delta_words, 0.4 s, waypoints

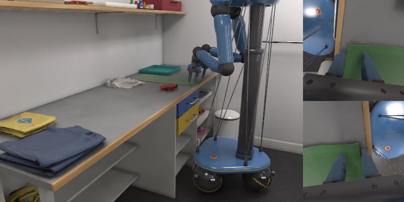R 394 437 2128, -14 99 8, 87 16 -46, 36. L 300 437 1947, -15 99 7, -88 -16 45, 36. Base. Camera 1273, -1 29 96, 100 2 0

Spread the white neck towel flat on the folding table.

R left 64 up 57 away 34 tipaway 8 tipleft 16 L left 65 up 58 away 34 tipaway 8 tipleft 15 B500500500
